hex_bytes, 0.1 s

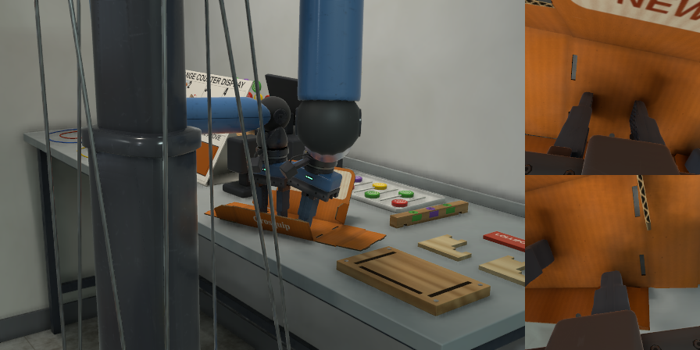R 88 439 1337, -19 97 14, 79 23 -57, 0. L 23 453 1433, 0 100 0, 81 0 -59, 43. Base. Camera 468, 0 25 97, 100 0 0

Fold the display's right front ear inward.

84D7E48027A48207F7FEC80080080080080080088D800800800
